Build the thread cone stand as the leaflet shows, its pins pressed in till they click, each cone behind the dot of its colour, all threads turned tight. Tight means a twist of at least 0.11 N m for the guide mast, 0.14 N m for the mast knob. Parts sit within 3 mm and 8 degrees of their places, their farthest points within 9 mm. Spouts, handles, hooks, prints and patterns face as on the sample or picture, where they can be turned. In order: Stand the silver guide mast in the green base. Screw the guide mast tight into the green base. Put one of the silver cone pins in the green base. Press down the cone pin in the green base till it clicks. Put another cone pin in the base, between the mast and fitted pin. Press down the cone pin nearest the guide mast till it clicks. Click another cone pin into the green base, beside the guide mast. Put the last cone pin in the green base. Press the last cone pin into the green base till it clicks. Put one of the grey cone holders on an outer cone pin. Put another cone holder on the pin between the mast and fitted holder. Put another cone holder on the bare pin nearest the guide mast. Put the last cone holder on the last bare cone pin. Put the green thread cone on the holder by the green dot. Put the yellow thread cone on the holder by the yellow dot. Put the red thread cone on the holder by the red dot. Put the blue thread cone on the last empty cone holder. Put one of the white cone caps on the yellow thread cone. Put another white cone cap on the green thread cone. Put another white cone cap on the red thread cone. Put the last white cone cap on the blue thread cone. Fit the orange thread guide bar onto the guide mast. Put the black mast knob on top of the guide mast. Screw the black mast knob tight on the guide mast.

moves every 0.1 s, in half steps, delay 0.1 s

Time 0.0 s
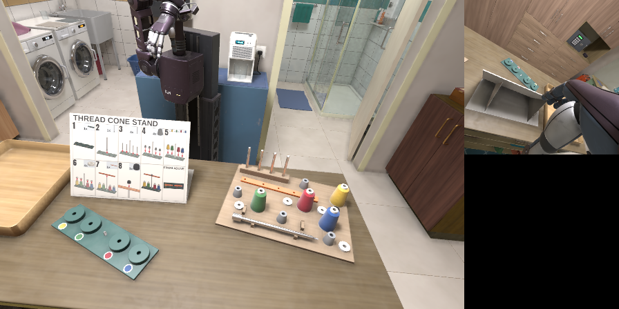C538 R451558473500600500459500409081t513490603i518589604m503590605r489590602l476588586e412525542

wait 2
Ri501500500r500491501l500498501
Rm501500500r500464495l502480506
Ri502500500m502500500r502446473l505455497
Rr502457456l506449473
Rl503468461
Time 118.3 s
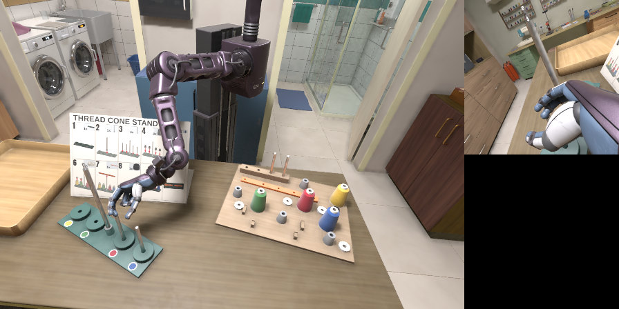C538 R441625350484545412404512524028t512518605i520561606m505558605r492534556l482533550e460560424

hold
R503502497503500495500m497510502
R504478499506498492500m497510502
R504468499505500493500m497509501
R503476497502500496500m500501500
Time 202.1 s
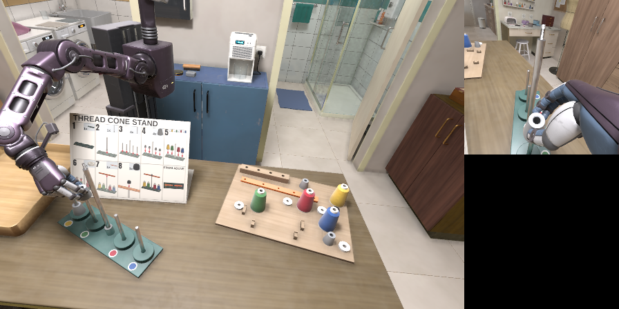C538 R411620365541587528556500417020t512522604i521553606m505555605r492536547l482535543e386556423

R502512490
R504512489
R504514489
R502512490
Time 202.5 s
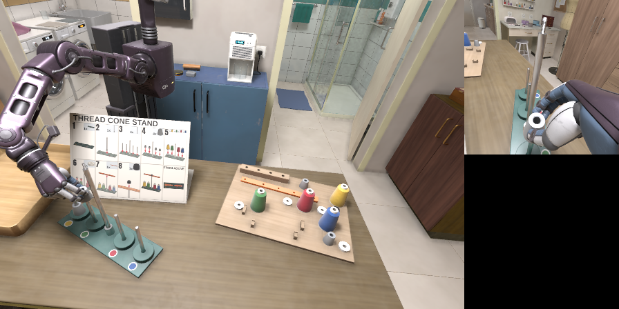C538 R411622365541587528556500417020t512522604i521553606m505555605r492536547l482535543e386557423

hold
R502504490
hold
Rt503518494i498491497
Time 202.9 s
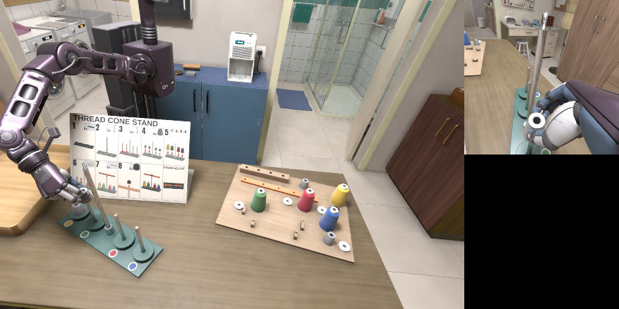C538 R411623365541587528556500417020t512522604i521553606m505555605r492536547l482535543e386558423

R502508490
R502530490
R502554490
R502570487
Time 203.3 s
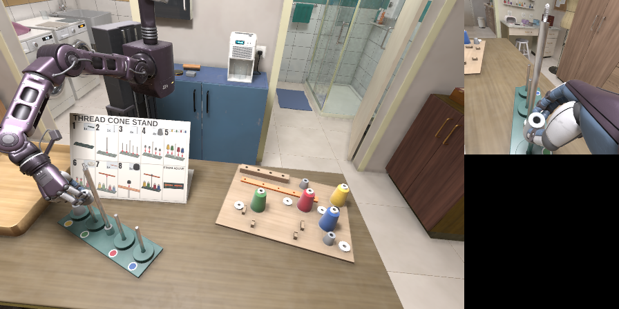C538 R411626365541587528556500417020t513522604i521553606m505555605r492536547l482535543e386559422

R502576487
R504576489
R504574489
R502564487
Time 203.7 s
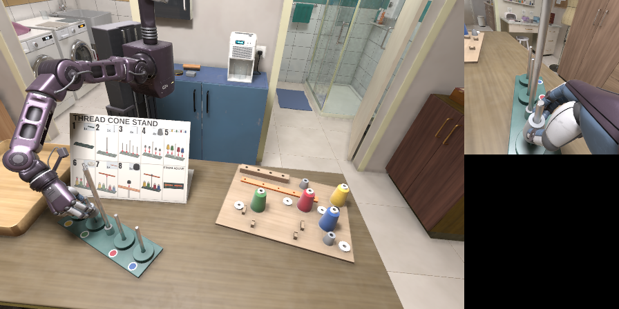C538 R411641365541587528556500417020t513522604i520553606m505555605r492536547l482535543e384569420

R502548487
R504528489
R504514489
hold
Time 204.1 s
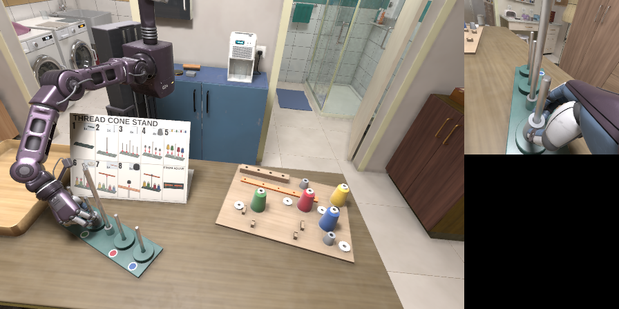C538 R411648365541587528556500417020t513522604i520553606m505554605r492536547l482535543e384576418

hold
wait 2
Rt501509498i499495499m500496499
Rt500499500i500499500m500499500
Rt500498500i500502500m500502500
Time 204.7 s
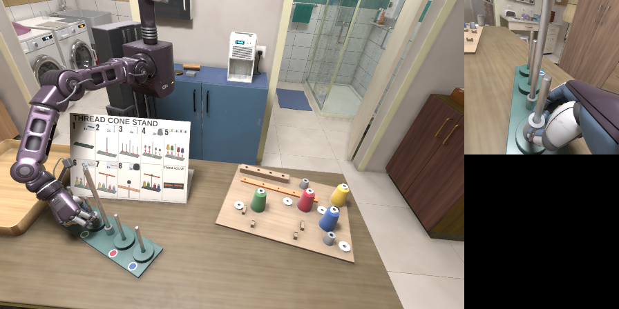C538 R411649365541587528556500417020t513521604i521554606m505555605r492536547l482535543e384576418

Rt500496500i500504500m500504500
Rt500493500i500512499m500509500r500500501l500500501
Ri499510499r500498505l501498502
Rt500498500i499506499r500499504l500498504
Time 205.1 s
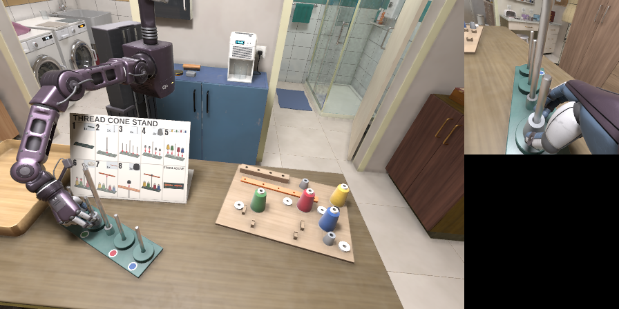C538 R411649365541587528556500417033t513515604i521561606m505561605r492536547l482535543e384576418

Ri500501500m500501500r500498504l500499503
R504488489i500499500r500500504l500500502
R504462489t499501500r500500504l500500501
R504456489l500500501
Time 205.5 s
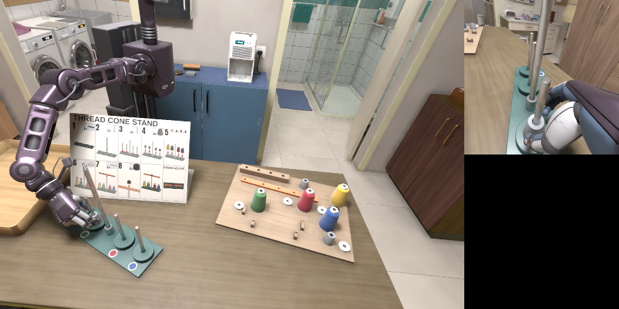C538 R411647365541587528556500417037t513515604i520564605m505564605r492534553l482533547e384575418

Rl500500501
R502498490l500500501
Rl500500501
Rl500500501
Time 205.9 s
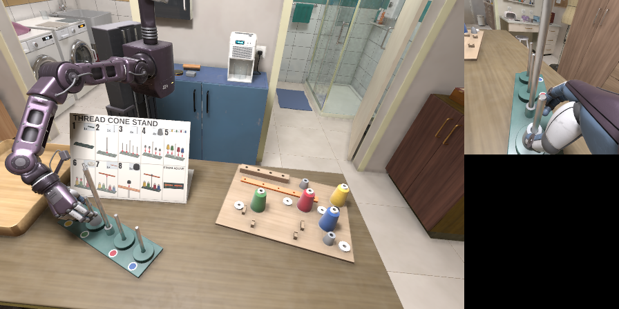C538 R411642365541587528556500417036t512515604i520564605m505563605r492534555l482533548e384571419

Rl501500501
Rl501500502
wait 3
R507474505497486503500t500499500i500501500m500501500
R513442521494474508500
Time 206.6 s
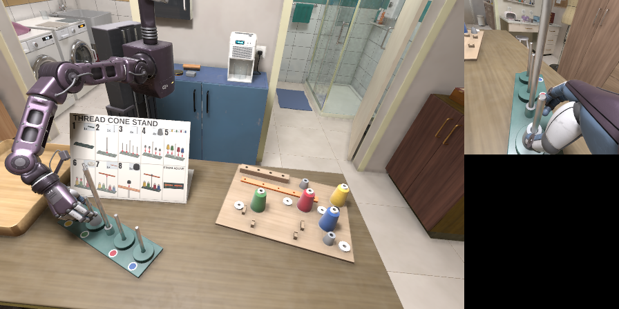C538 R411641365541587528557500418036t512515604i520564605m505563605r492534555l482533550e384570419

R520422538489468512500
R529420551489466512500
R543420561489462512500
R556428563488464511500
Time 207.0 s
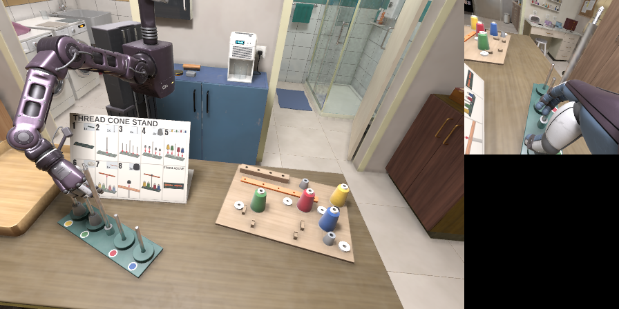C538 R415625375528592529574499432038t512514604i520565605m505564605r492534555l482533550e387554424

R567444555490472509500
R571460544493480507500
R550480523497488503500
R521496503
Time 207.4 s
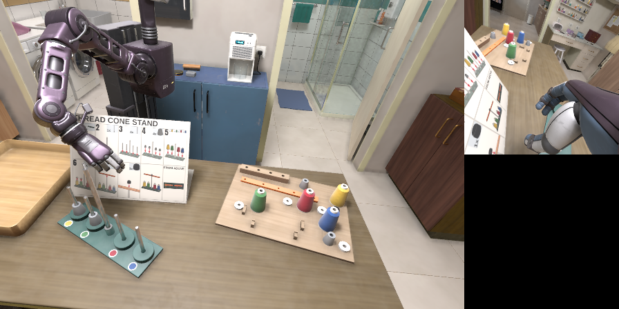C538 R428614387517595526585500447038t512514604i520565605m505564605r492534555l482533550e393539432

hold
hold
hold
hold
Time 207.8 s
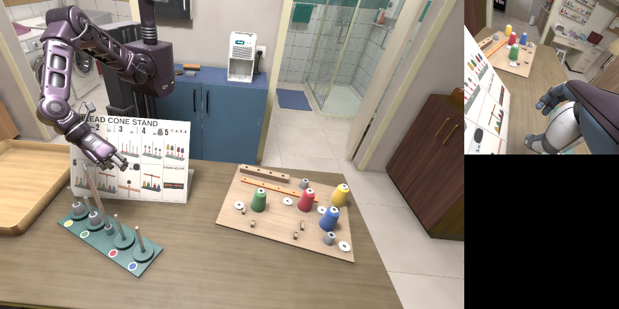C538 R428614387517595527585500447038t512514604i520565605m505564605r492534555l482533550e393538433

hold
R505502490
hold
R503502492
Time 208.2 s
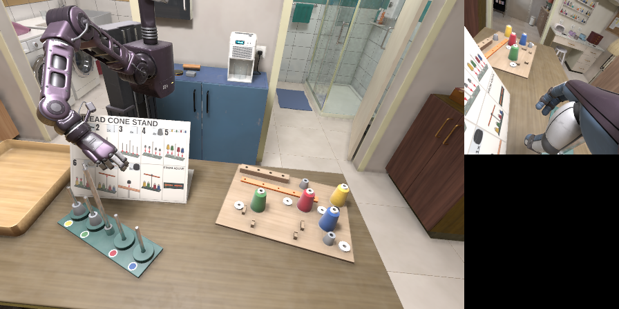C538 R429614387517595527585500447038t512514604i520565605m505564605r492534555l482533550e393538433

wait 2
B502500500
B508502501
B517504501
B527506502
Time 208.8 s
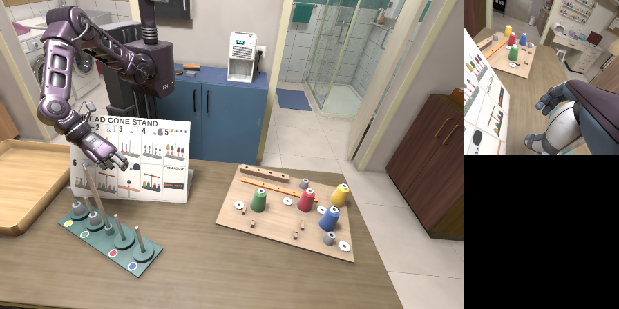C538 R429614387517595527585499447038t512514604i520565605m505564605r492534555l482533550e395538432

B536508503
B543510503
B550511503
B556513504
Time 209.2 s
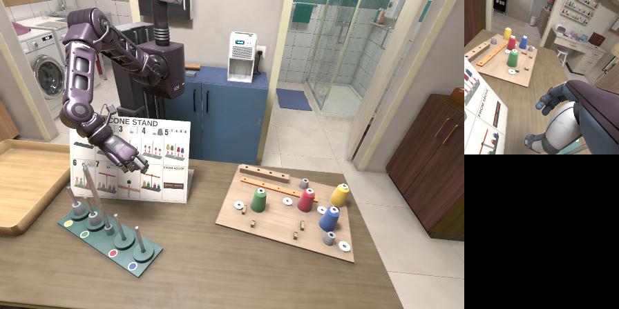C538 R446614385517595527585500448038t512514604i520565605m505564605r492534555l482533550e410538430

B561515504
B565516504
B567516504
B568517505
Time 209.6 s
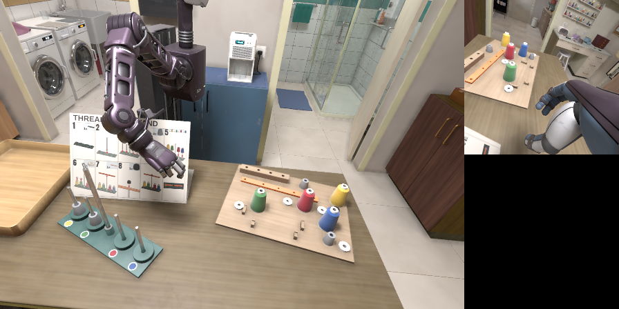C538 R474614382516595527586500449038t512514604i520565605m505564605r492534555l482533550e437538427

B568517505
B567516504
B564515504
R501502492 B561515504
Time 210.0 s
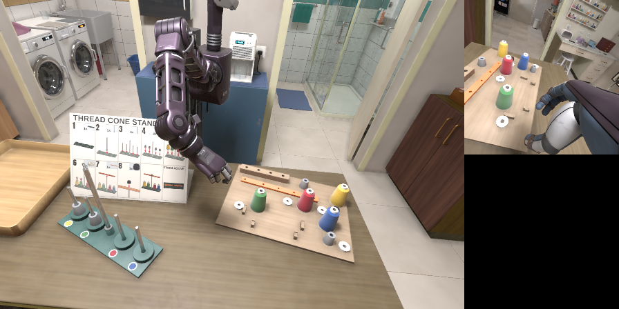C538 R506614379516595527587500450038t512514604i520565605m505564605r492534555l482533550e469538423

R498502491500500500500 B557514504
B550512503
R498500494 B544510503
B535508503
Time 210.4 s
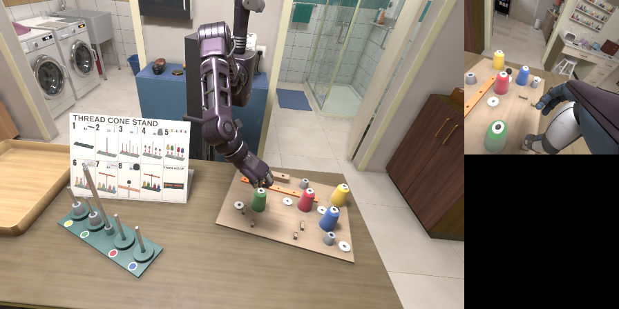C538 R533614377515595527587500451038t512514604i520565605m505564605r492534555l482533550e495538421

B527506502
B518504501
B510502501
hold
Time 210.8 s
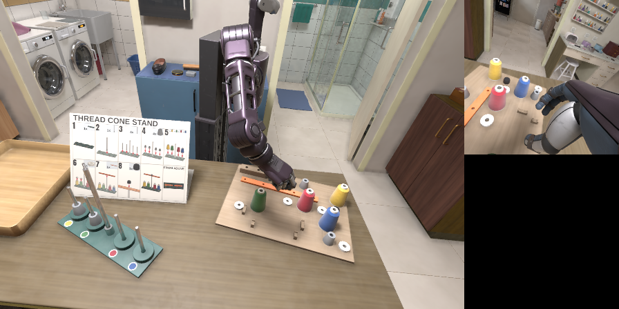C538 R547614376515595527588500452038t512514604i520565605m505564605r492534555l482533550e508538420

hold
hold
hold
hold
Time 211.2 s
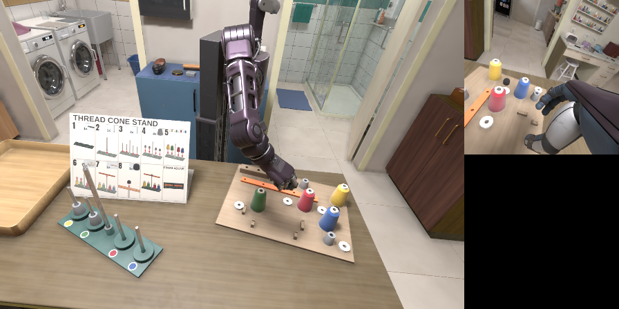C538 R547614376515595527588500452038t512514604i520565605m505564605r492534555l482533550e509538420

R506516489504506499500
R515532484509512495500
R531554472512518492500
R549570465513524491500
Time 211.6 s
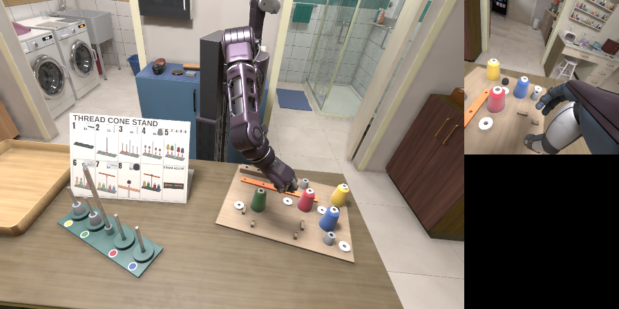C538 R549617376517594529586500449038t512514604i520565605m505564605r492534555l482533550e510540418

R562576461513528491500
R572576460512530489500
R582570460509532489500
R587562460509534489500
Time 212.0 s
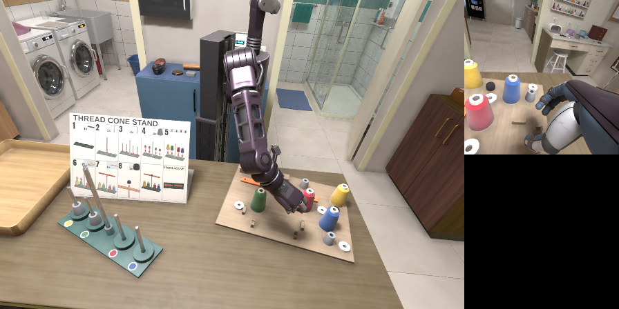C538 R560631370529590534575501434038t512514604i520565605m505564605r492534555l482533550e512552410

R590552460506534489500
R592546462506536489500
R590536463505536490500
R584528465503536492500
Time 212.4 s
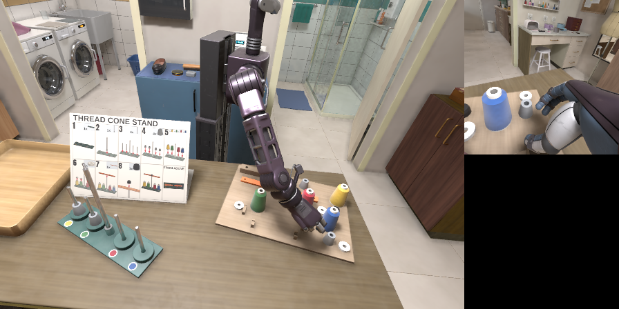C538 R577642363543585530557500418038t512514604i520565605m505564605r492534555l482533550e517565405

R565522471502530493500
R545516479500524494500
R525510483500514497500
hold
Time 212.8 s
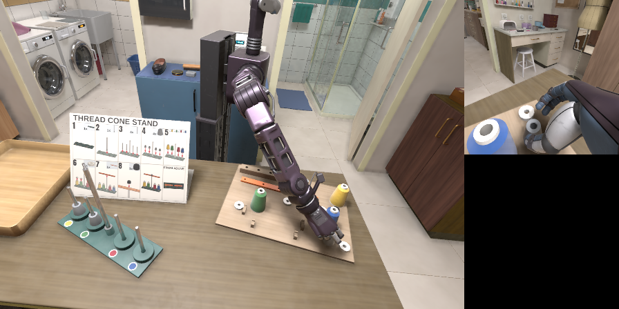C538 R590646359553582522539500408038t512514604i520565605m505564605r492534555l482533550e521572403

hold
hold
hold
R502506487
R501506489
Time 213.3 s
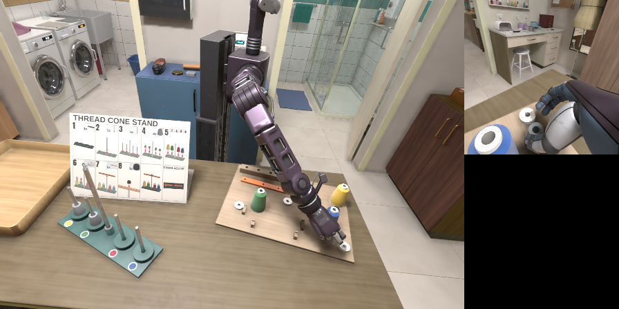C538 R591645359553582520536499407038t512514604i520565605m505564605r492534555l482533550e521573403

R499508490
hold
hold
hold
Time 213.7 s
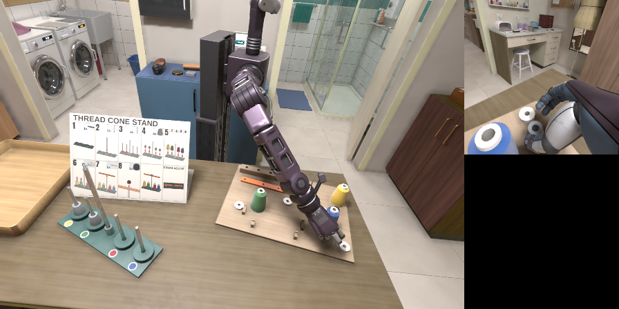C538 R591646359553582520536499407038t512514604i520565605m505564605r492534555l482533550e519573403

R507524486503500500500
R507540486
R505548485
R502542485
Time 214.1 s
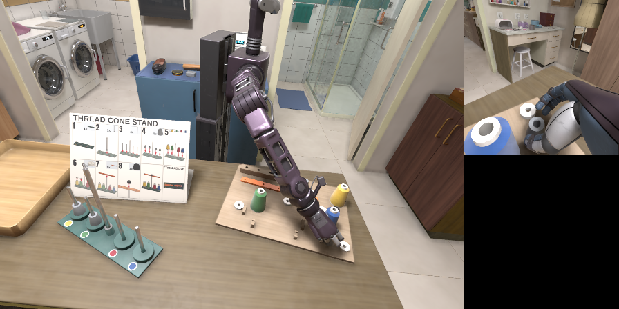C538 R591650360553582521537500407038t512514604i520565605m505564605r492534555l482533550e521575403

R502528485
hold
hold
Rt500505500i500496500m500495500
hold
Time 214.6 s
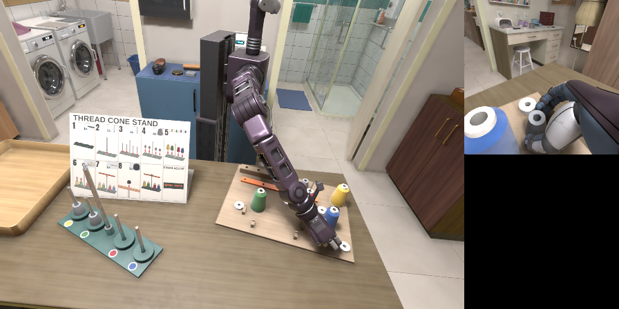C538 R591653359553582521537500407038t512514604i520565605m505564605r492534555l482533550e521579402

Ri500496500m500495500
Rt500504500i500496500m500495500
Ri500496500m500495500
Rt500503500i500496500m500495500
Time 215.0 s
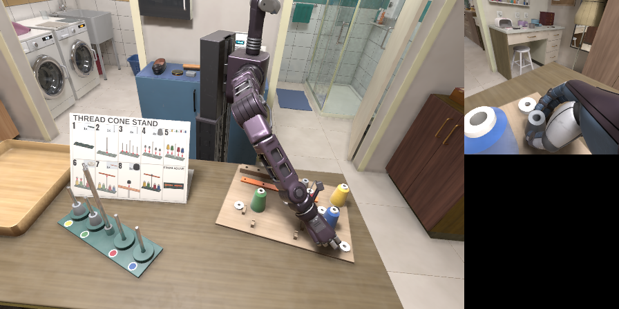C538 R591653359553582521537500407027t512519604i520560605m505558605r492534555l482533550e521580402

Rt500499500i500496500m500500499
Ri500496500m500501499
Rt500499500i500496500
Rt500502500i499500500m500499500
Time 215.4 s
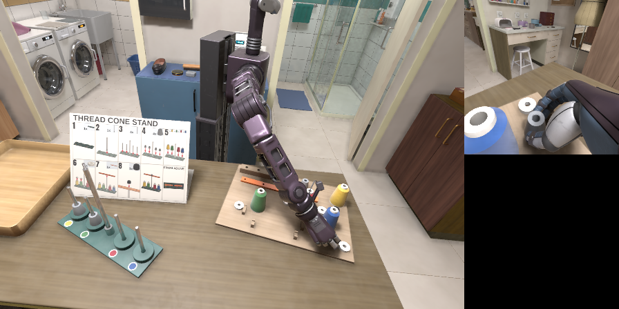C538 R591653359553582521537500407025t512518605i520555605m505557605r492534555l482533550e521579402

Rt501509498i499499499m500497499r500500499l500500499
Rt501511498i499498499m500496499r500500497l500500498
R502508487t501509498i500496499
R504496489t500509498i500495499m500495499l501500498
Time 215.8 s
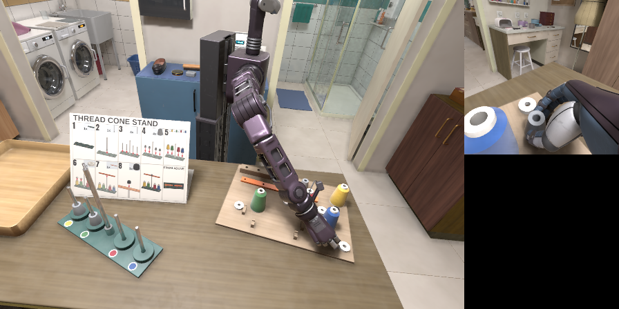C538 R591653359553582521537500407023t513520604i519556605m505557605r492534554l482533549e521579402

R504482489t500510498i500494499r500500498l501500498
R505472488t500511497i499494498m500494498r500500498
R504470486t501513497i499493498m500493498r500500498l500500498
R504482486r500500498l500500498
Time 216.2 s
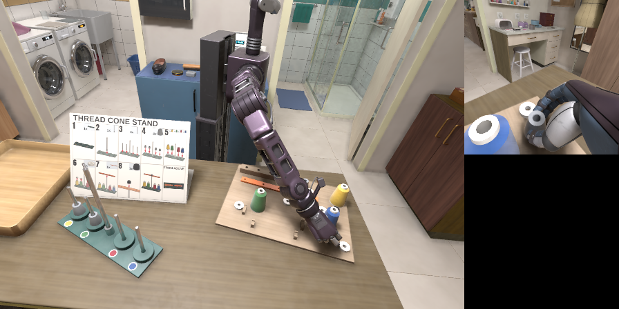C538 R591649359553582521537500407022t512521604i520555605m506556605r492534551l483533547e521575403

Rr500500498
Rt502514496m499493497r500500498l500500498
Ri499493498r500501498
Rt502515496l500501499
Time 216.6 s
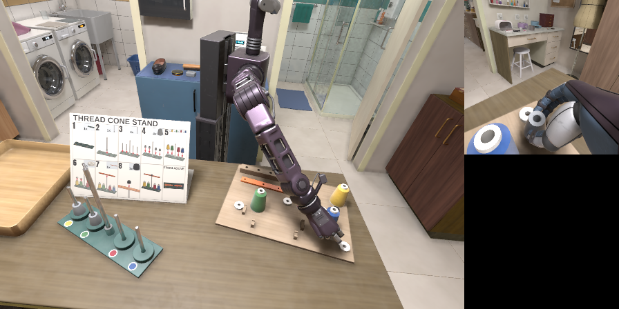C538 R591646359553582521537500407022t512521604i520554605m506556605r492534549l482533545e521572403

R494496481500506500500m500493497l500501499
R478482469500518500500i499492498r499501499
R457466455500530500500t501516496m500492497l500501499
R437456447501536501500
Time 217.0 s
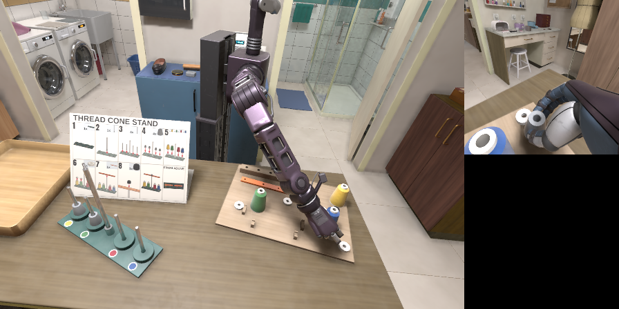C538 R589644357554582518532500405022t513521604i520554605m505556605r492535548l482534543e519571404

R423452443501538501500t501517495r500501500
R413452444501540501500t501518495
R410456449503540500500
R405458453503540500500
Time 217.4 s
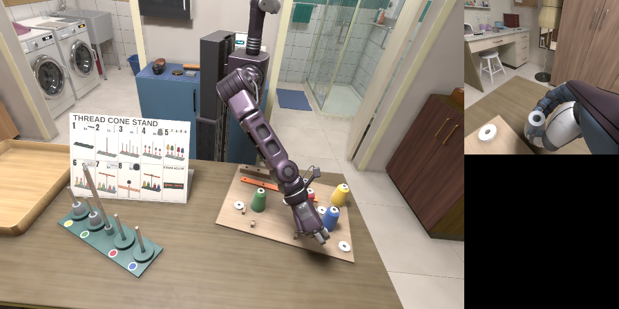C538 R574633349557582503506500400021t513521604i520554605m506556605r491536547l482535543e508565406

R403462457503540503500
R403466463503540503500
R403470469503540503500
R404472473501540501500
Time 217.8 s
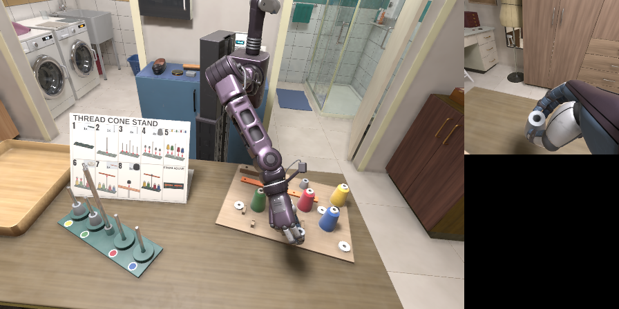C538 R553625342555582488478500402021t513521604i520554605m506556605r492536547l482535543e500557411

R402474477501540501500e465444542
R405478480501540501500e471446542
R405480483503542503500e473448542
R406484487503540500500e472454541
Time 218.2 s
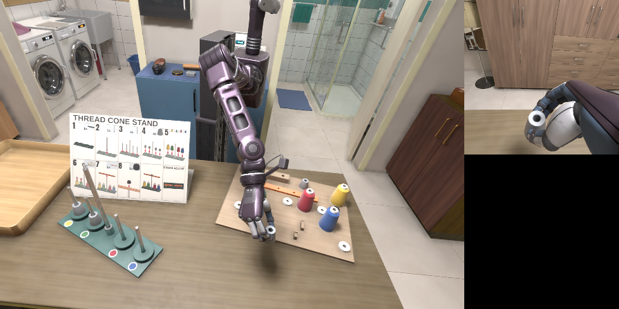C538 R533619338549583473451500413021t513521604i520554605m506556605r492536547l482535543e496551416

R406486490503540500500
R406488493501540501500
R407490494501540501500
R407492497501540501500
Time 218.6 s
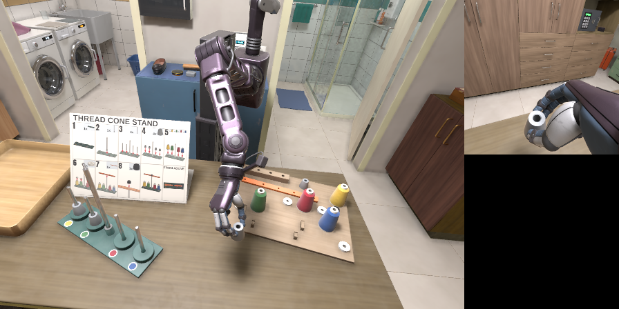C538 R513616337540583461429501430021t513521604i520554605m506556605r492536547l482535543e493548419

R408494499503540500500
R409496500503540500500
R408500501503540500500
R410502504501540501500
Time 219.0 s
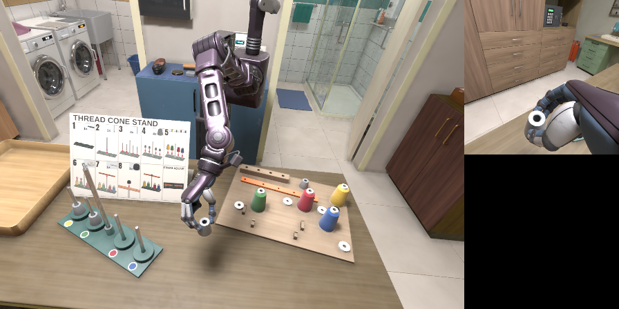C538 R493614338527583452412501453021t513521604i520554605m506556605r492536547l482535543e491546421

R410502507501540501500
R410502507501542501500
R412504509503542500500
R413508510503540500500
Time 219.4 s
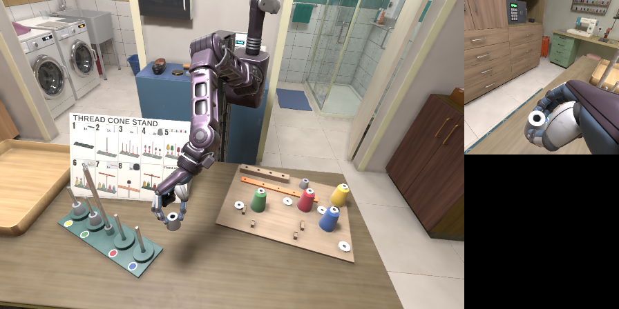C538 R475614341513584446402501479021t513521604i520554605m506556605r492536547l482535543e489547422

R414510512501540501500
R416510513501540501500
R418512513501540501500
R421514514501540501500
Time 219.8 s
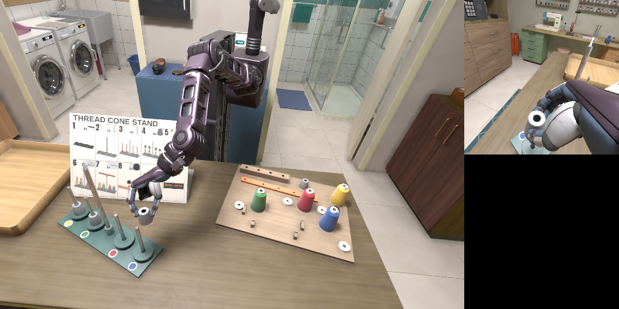C538 R457616346497584446400502507021t513521604i520554605m506556605r492536547l482535543e487550420

R426514512500540500500
R430516514501542499500
R440516511503538500500
R457514506501534501500
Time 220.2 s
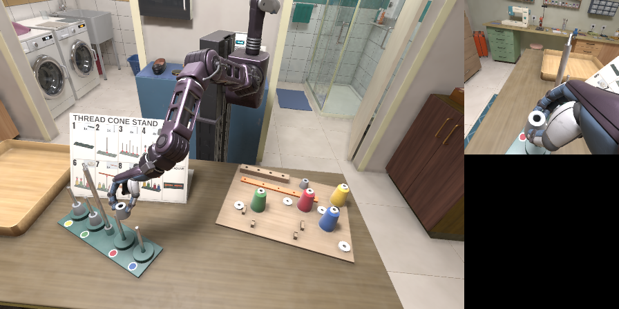C538 R442618350483584449406502535021t513521604i520554605m506556605r492536547l482535543e486556418

R475512498501524501500
hold
hold
hold
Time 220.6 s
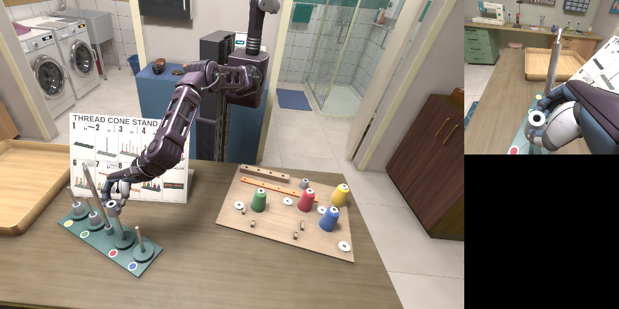C538 R437620353474585453414502550021t513521604i520554605m506556605r492536547l482535543e486562415

hold
hold
R494504490500502500500
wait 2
R494506490
R495510488499500501500
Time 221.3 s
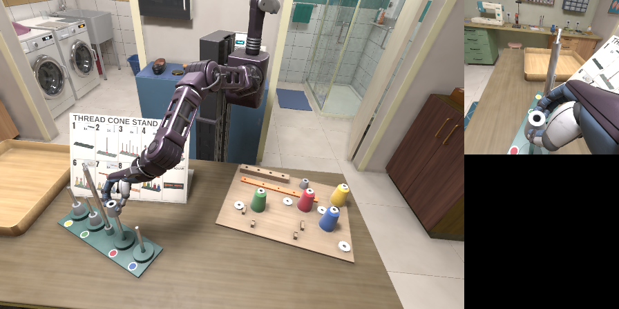C538 R437620353474584453414502551021t513521604i520554605m506556605r492536547l482535543e486562415

R495514488
R495514491
R494514490
R492514491t502517495i498491497m499491497
